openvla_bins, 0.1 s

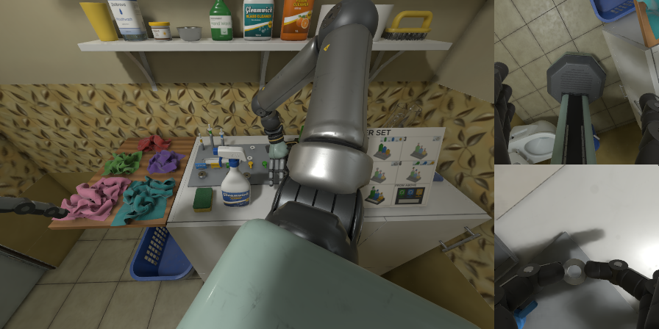R 163 36 703, 32 87 37, -56 48 -67, 17, tips 0 -21 130, 23 90 139, 0 15 131, -23 87 141. L -391 133 260, 0 74 68, 49 -59 64, 126, tips 0 76 145, 23 -74 147, 0 -74 147, -23 -74 147. Base. Head -61 42. Camera 1406, 0 -74 -68

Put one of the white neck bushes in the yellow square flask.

127 127 127 124 134 140 5 128 128 128 128 127 129 128 128 128 128 125 129 128 128 128 128 128 128 255 128 128 128 128 128 128 128 128 128 128 128 128 128 128 128 128 128
